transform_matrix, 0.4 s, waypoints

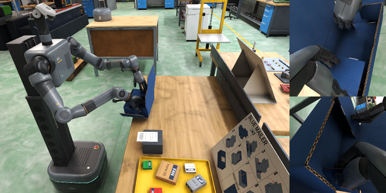R 624 -73 43, 46 -23 -85, 44 90 -1, 0, tips 15 40 122, 24 54 124, 6 52 124, -13 51 120. L 591 132 100, -7 21 -98, -68 71 20, 79, tips 17 -1 125, 28 -94 125, 6 -97 124, -17 -98 121. Base. Camera 764 -1158 843, -8 84 -53, 100 8 -4
right matrix: -0.768 0.440 0.465 0.624 0.373 0.898 -0.234 -0.073 -0.520 -0.007 -0.854 0.043; gripper: 0.000; thumb: 0.015 0.040 0.122; index: 0.024 0.054 0.124; middle: 0.006 0.052 0.124; ring: -0.013 0.051 0.120
left matrix: -0.730 -0.679 -0.073 0.591 -0.677 0.706 0.206 0.132 -0.088 0.200 -0.976 0.100; gripper: 0.079; thumb: 0.017 -0.001 0.125; index: 0.028 -0.094 0.125; middle: 0.006 -0.097 0.124; ring: -0.017 -0.098 0.121
base: 0.000 0.000 0.000

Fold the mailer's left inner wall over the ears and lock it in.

right matrix: -0.785 0.440 0.437 0.623 0.370 0.898 -0.239 -0.076 -0.497 -0.026 -0.867 0.023; thumb: 0.022 0.072 0.106; index: 0.023 0.036 0.115; middle: 0.006 0.042 0.119; ring: -0.013 0.048 0.119
left matrix: -0.791 -0.607 -0.072 0.594 -0.605 0.760 0.238 0.135 -0.090 0.232 -0.969 0.096; gripper: 0.089; thumb: 0.017 0.006 0.123; index: 0.028 -0.099 0.125; middle: 0.006 -0.101 0.125; ring: -0.017 -0.099 0.121
